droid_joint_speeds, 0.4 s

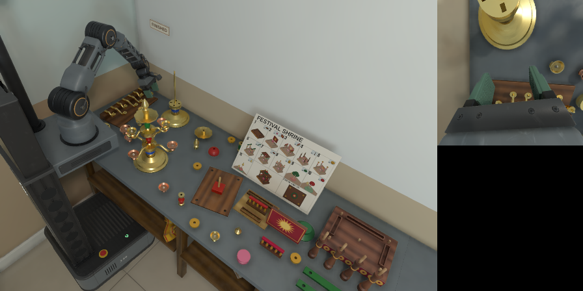R joints -23 49 92 -32 43 -68, 551 134 907, 16 -32 -93, -90 -44 -1, 66. Torso joints 575. Base. Camera -258 -1023 1879, 56 44 -70, 68 -73 9

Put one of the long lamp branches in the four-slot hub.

[-0.07, 0.11, -0.14, 1.02, -0.09, -0.51, 0.42, 0.000, 0.000, 0.000, 0.000]
